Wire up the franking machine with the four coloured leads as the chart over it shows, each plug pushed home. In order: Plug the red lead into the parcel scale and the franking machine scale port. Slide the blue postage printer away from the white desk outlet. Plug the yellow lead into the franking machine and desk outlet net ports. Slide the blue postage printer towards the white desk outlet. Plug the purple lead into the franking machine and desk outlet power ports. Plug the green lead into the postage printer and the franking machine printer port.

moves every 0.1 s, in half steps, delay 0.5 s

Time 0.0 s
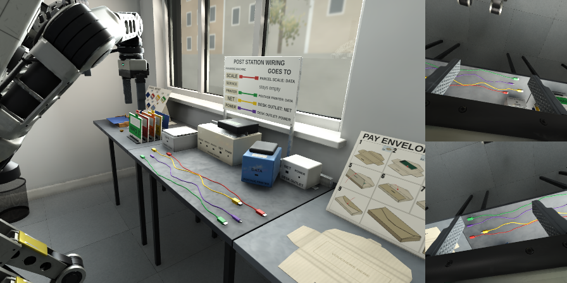C518 R444534433500600500443500582110e446493362 L389515476501600500443500582110e325484499

hold
R500496500 L500496500
R500484500e500484500 L500484500e500484500
R500468500e500466500 L500468500e500466500
R500456500e500456500 L500456500e500456500
R500448500e497456501 L500448500e503456499
R500452500e499458502 L500452500e503458499
R500456500e500458500 L500456500e501458498
R500458500e500458500 L500458500e500458500
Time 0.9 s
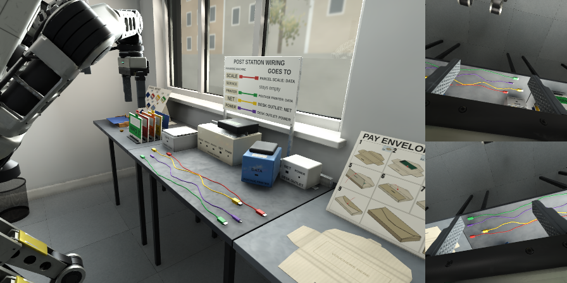C518 R444532433500600500443500582110e446492362 L389513476500600500443500582110e325483499

R500458500e500458500 L500458500e500458500
R500460500e500458500 L500460500e500458500
R500460500e500458500 L500460500e500458500
R500466500e503460499 L500466500e497460501
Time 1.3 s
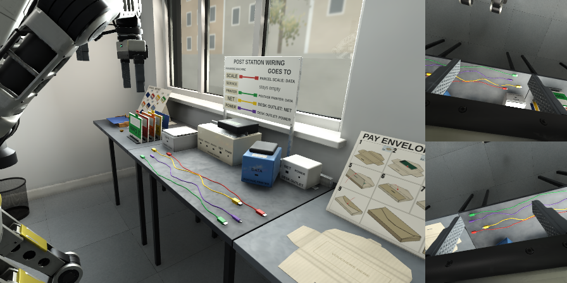C518 R444521433500600500443500582110e446482362 L389502476500600500443500582110e325473499

R500480500e503470499 L500480500e497468503
R500494500
hold
hold
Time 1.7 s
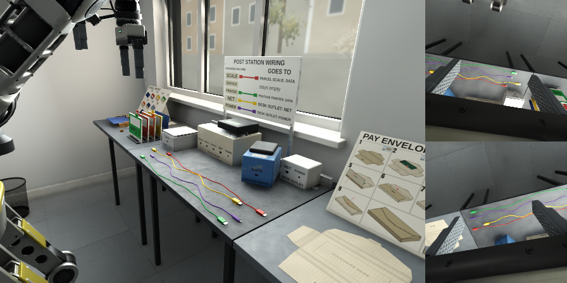C518 R444512433500600500443500582110e446473362 L389493476500600500443500582110e325464499

hold
hold
B503500499
B513500494
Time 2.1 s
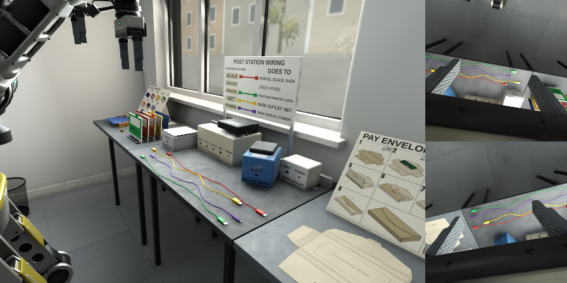C518 R444509433500600500443500582110e446467362 L389489476500600500443500582110e325458499

B528500487
B542499480
B553499476
L504500501 B558499474
B558499473
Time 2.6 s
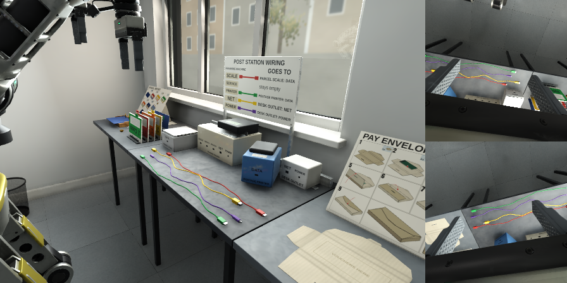C518 R444508433500600500443500582110e446467362 L389489476501600500443500582110e325458499

B552498475
B543499480
B530499486
B515500493
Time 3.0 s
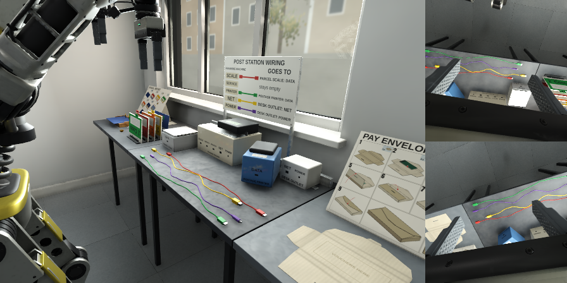C518 R460508437500600500448500585110e458467366 L407489483501600500447500585110e344458509

B505500503
B506500516
B514500530
B523501543
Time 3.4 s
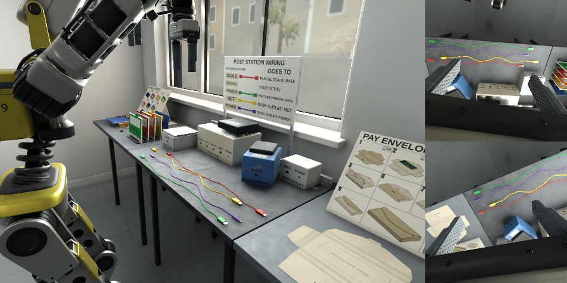C518 R482509441500600500454500589110e474467370 L433489491500600500454500589110e371458522

R504502506 L503502505 B529502554
B534502563
B537502569
B539502573
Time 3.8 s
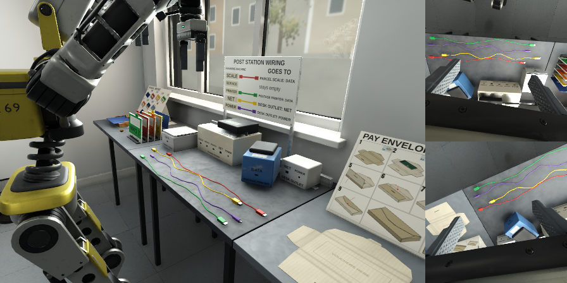C518 R485508443500600500454500589110e479467373 L436489493501600500453500588110e375458524

B539503575
B538503573
R497500501 B536502569
B532502561
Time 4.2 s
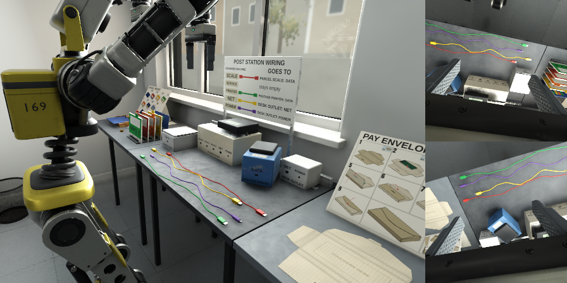C518 R491508465500600500441500580110e495467395 L434489506501600500440500580110e369458527

B527502552
B521501540
R499498497 B514500527
B506500513
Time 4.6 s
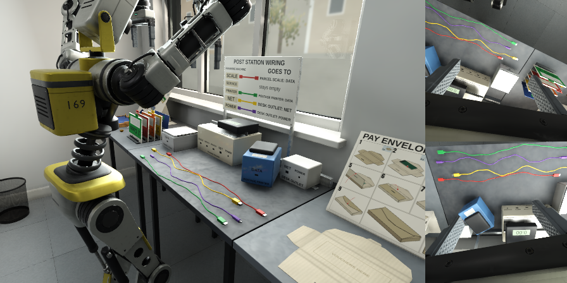C518 R493508497500600500424500565110e513467429 L429489524501600500424500565110e361458530

R502498494 L503500497
hold
hold
hold
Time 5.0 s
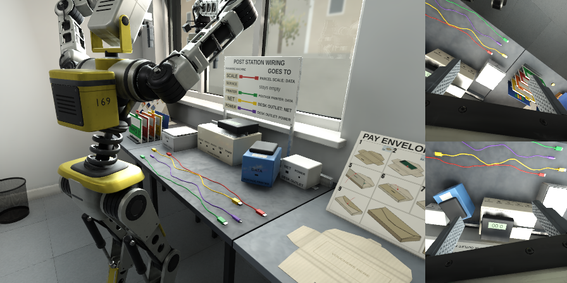C518 R490508520500600500415500552110e521467456 L422489537501600500414501552110e354458531

hold
hold
R504508493501504498488 L502510501502498501488
R509520484501510496476 L507524504504494501476
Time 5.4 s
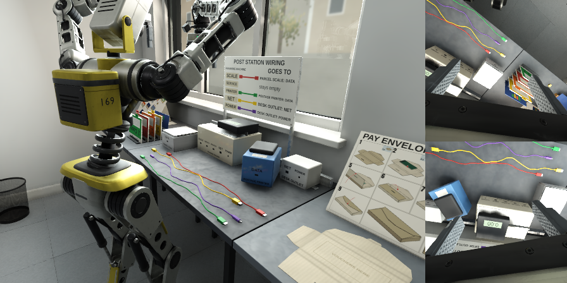C518 R490508522500600500414500550110e521467459 L421489537501600500413500550110e353458531

R521536469500522494500 L515544507506488500500e503512518
R529552455501532492488 L518562508508482501488e505514523
R537568443500540487500 L524582512511476499500e510512520
R546580431500546485489 L529598516513472500489e519516527
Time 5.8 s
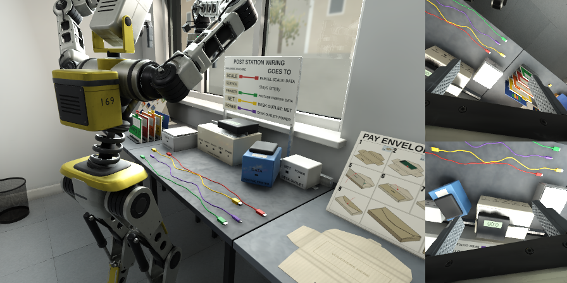C518 R490508522500600500414500551110e521467459 L422489538501600500413500550110e353458531

R549586427501550484500 L531604516515470500500e529512528
R549586427501552484488 L531604516515470500488e538504519
R547586427501550484500 L529604516515470500500e549498512
R547586425501550484488e534552459 L527604515515470500488e558498510
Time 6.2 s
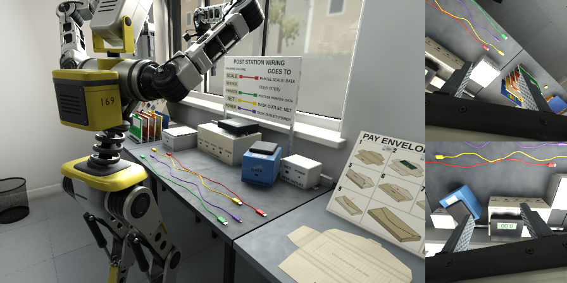C518 R495518514506600500425504566074e525468453 L425500539500600505408497540074e354460534

R549586426499552483500e543574464 L529604516515470500500e568498509
R549588426499552485494e539580462 L529604516515470500494e579502509
R547588427501550484500e533584456 L528604517516470501500e588508507
R545586426501550484500e527592450 L526604517517470499500e597516506
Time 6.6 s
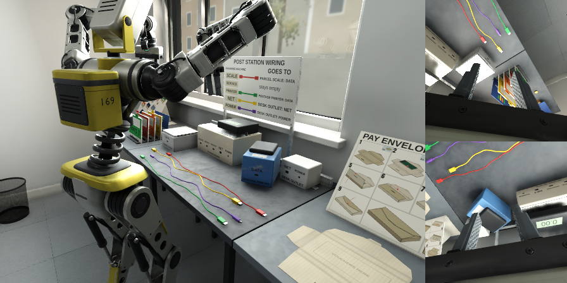C518 R505536499517598496455511589051e531473440 L431523543496599516402494518051e360462539

R545586426501552484500e518590445 L526604517515470499500e594536516
R545588424501552484500e507590439 L526604517515470500500e588558526
R544588424499550483500e496584434 L524604518515470500500e581580537
R544586424501550484500e487570435 L524604518516470501500e568600543
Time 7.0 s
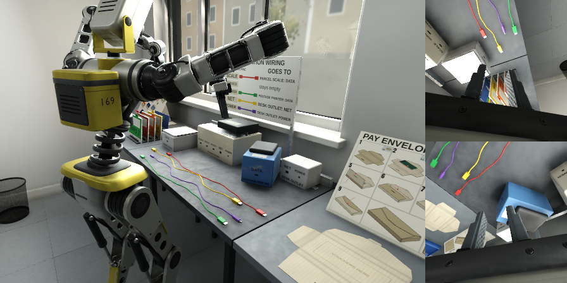C518 R515555482526596488493514599033e540487431 L437546546491596525400492495033e375462541

R542586423502550482500e480550437 L524604518517470499500e555616545
R540586422502550482500e479534447 L521604519515470499500e545622536
R535584425501548484500 L519600521515470500500e539614521
R531580430500544485500 L515594519515474500500e530606512
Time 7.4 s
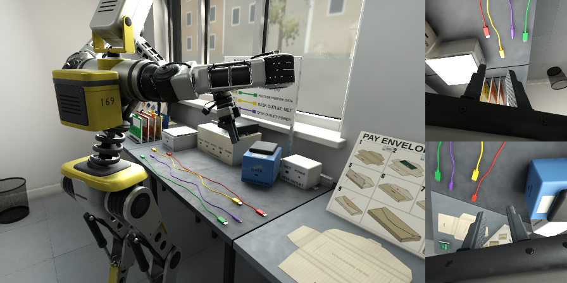C518 R525575466531592478532512594033e543507419 L443569550483593533404493472033e396469545

R527568442501532490500 L509578518511482499500e514592509
R521554454500518494500 L503562516504490499500e502570507
R514538471 L500540515e496548507
R509524484 L497524510e492530506
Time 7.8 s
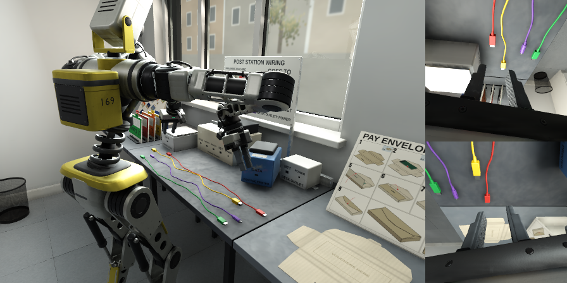C518 R534594449532589466566505575033e540519406 L448592554475589538413497450033e409493553

R504512493
L499502502
hold
L500502500
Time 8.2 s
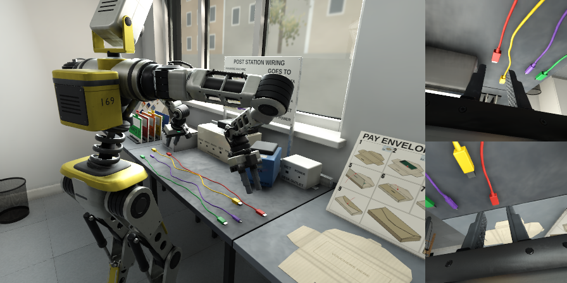C518 R539607437530586460580500560033e538520401 L449607557470587540420500440033e413513555

R500502500 L498502499502500501497
R502510494 L497510503
R506520489 L493520508500500500500e492522504
R509530484 L489530513e487532506
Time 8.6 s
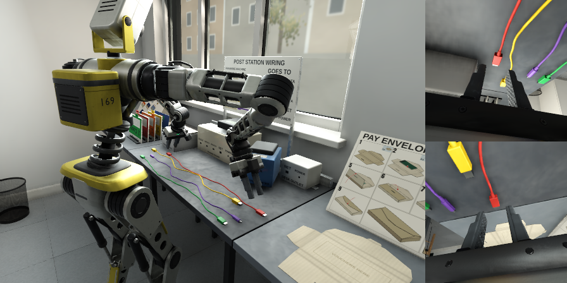C518 R540610436530586460580500560033e538520401 L449609558470587540420500440033e412517556

R511536480e502500507 L486536517e483536507
R511534480e505498510 L489534515e481538507
R511530487e503500511 L489530513500498500497e485530501
R507522490500502500500e501502504 L493522510500498500497
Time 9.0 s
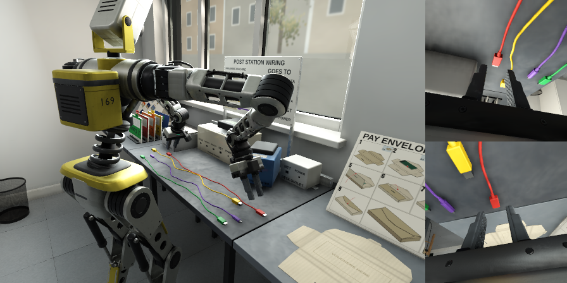C518 R540611435530586460580500560033e538520401 L448611559470586541420500441030e412518556

R504512493e499502502 L496512507
R503506499
R500502500
L500500500
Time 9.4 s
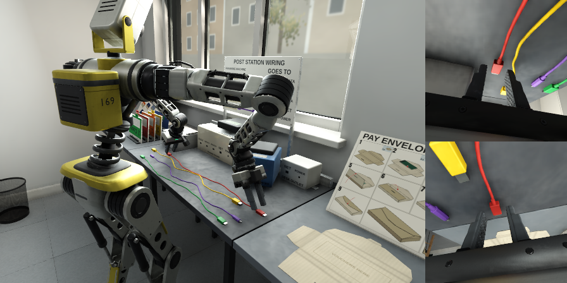C518 R543618431530586460580500560033e538521403 L446618562470587540420500440030e409525557

R500500500500500500467 L500500500500500500473
R500500500
hold
hold
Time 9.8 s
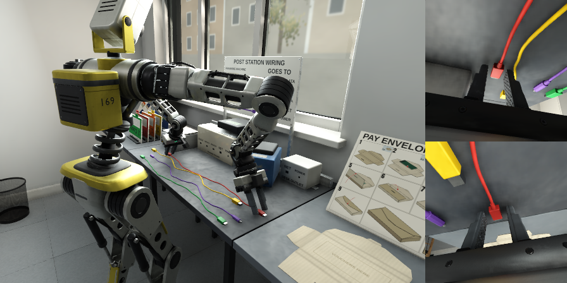C518 R544621430530586460580500560033e539522404 L445621563470587540420500440027e408528557

hold
hold
R497488501 L500492500
R495476509500498500500 L500482500500502500500
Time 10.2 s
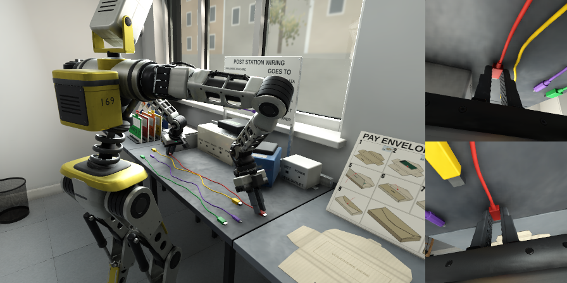C518 R544621430530586460580500560015e539522404 L445621563470587540420500440015e408528557

R484464529500494500500 L497476501500510500500
R473458550500488500500 L497474503500520500500
R461458576500478500500 L493472508500530500500
R451464593500466500500e525518565 L489470509500536500500
R445470604500462500500 L484470510500538500500e454478519
R445476606499460502500 L484470512500536500500e448484519
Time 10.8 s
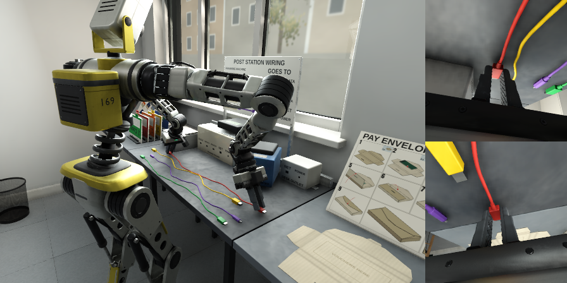C518 R543617432530586460580500560015e538521402 L445618563470587540419500441015e407526557

R445480611499460502500 L481474515499536502500e444484518
R443484610500460500500 L479478514499538502500e438490518
R443486610500460500500 L475482513500538500500e432490514
R445486611500460500500e486508622 L474482515500538500500e431490513
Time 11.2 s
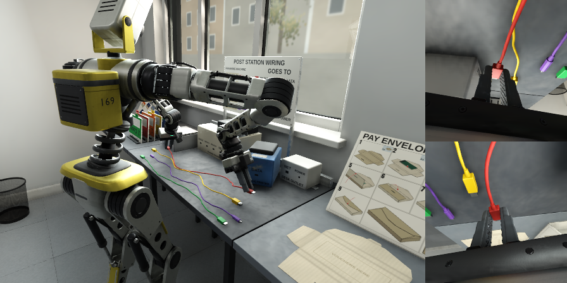C518 R534609449538587467566500575015e541523411 L443612564481587546408500461015e403520560

R445490611502462501500e475504616 L475484517500538500500e424494507
R445492612502462501500 L475488517498538499500e419502503
R445492612501460503500 L474490517498536499500e414502500
R443494612499460502500 L472492516500536500500e413506495
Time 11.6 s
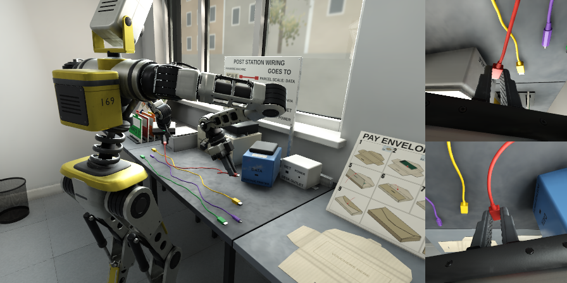C518 R522605473546587479541500591015e545528436 L439606567494587550401500489015e391517564

R443496612500460500500 L473492519500538500500e420504489
R444496614502460501500 L475494519500538500500e421504485
R446496615502460501500 L474494521500538500500
R447498613502460501500e473498538 L476496522500538500500e422514475
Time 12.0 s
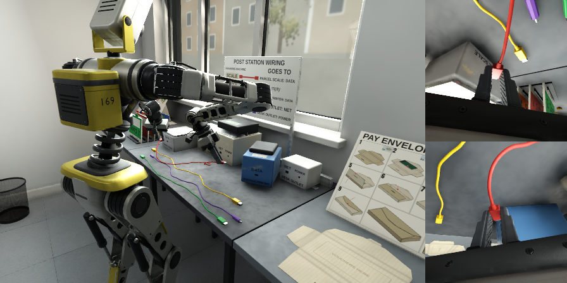C518 R510603497549587493513500599015e540530461 L433603571509587549402500517015e374516565

R447500613502460501500e444496556 L478498522500538500500e426520474
R446502615500460500500 L476504524500538500500e439508474
R453504613500462500500 L481504525500538500500e456496480
R460504605501464503500 L487504527500534500500e469498484
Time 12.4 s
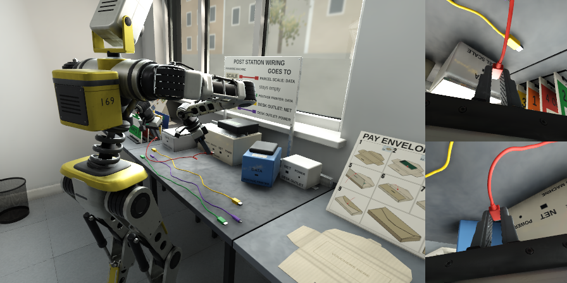C518 R497602522549587508483501599015e530529480 L427602575522587544410500544015e357517563

R472504588502476501500 L492504525500528500500e486500491
R482506570502488501500 L497506522500520500500e495502496
R493506548 L503506518500510500500
R502506528 L506506514500504500500
